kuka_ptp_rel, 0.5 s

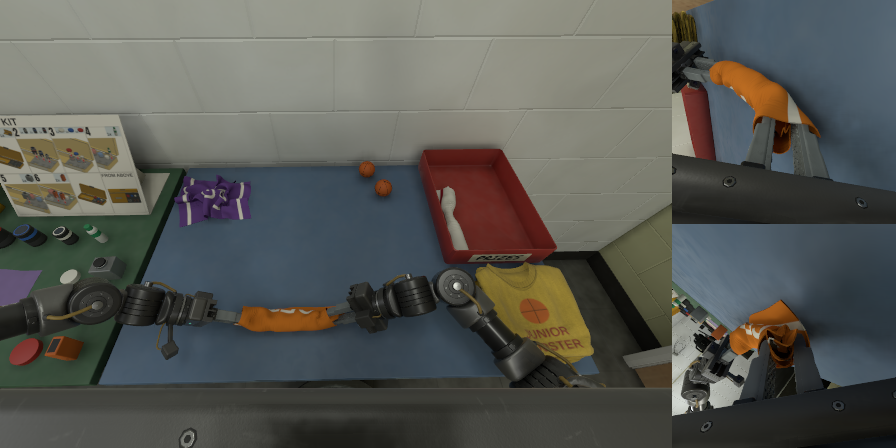R joints 10 20 -34 105 -67 -20 143, 331 4 831, -2 82 -57, -49 -51 -71, 18. L joints 32 64 -81 108 -25 16 108, 324 233 831, 3 -82 -57, 12 57 -81, 18. Torso joints 823. Base. Head 0 54. Camera 123 0 1509, 58 0 -81, 0 -100 0

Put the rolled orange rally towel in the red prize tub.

R: PTP_REL {A1 0.36, A2 0.81, A3 0.13, A4 1.05, A5 -0.80, A6 0.08, A7 0.68}
L: PTP_REL {A1 0.12, A2 0.69, A3 0.03, A4 0.06, A5 -0.24, A6 0.70, A7 -0.77}
L: GRIP(17.0)
